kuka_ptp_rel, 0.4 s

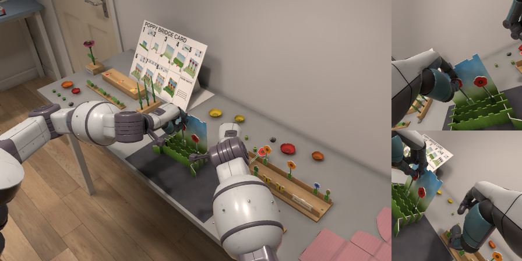R joints 114 34 -74 104 59 -46 28, 814 97 142, 26 28 -92, 61 69 38, 18, tips 24 32 133, 25 85 135, 8 55 92. L joints 91 55 -51 132 17 -104 75, 728 284 137, 38 19 -90, -80 -42 -43, 0, tips 27 -75 142, 31 -90 155, 8 -54 93. Torso joints 289. Base. Camera 322 -577 922, 37 67 -64, 85 -52 -4

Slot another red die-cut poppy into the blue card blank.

R: PTP_REL {A1 0.02, A2 -0.01, A3 0.00, A4 0.05, A5 -0.05, A6 -0.05, A7 0.06}
R: GRIP(18.0)
L: PTP_REL {A1 -0.27, A2 -1.23, A3 -0.35, A4 -0.37, A5 -1.00, A6 -1.89, A7 1.10}
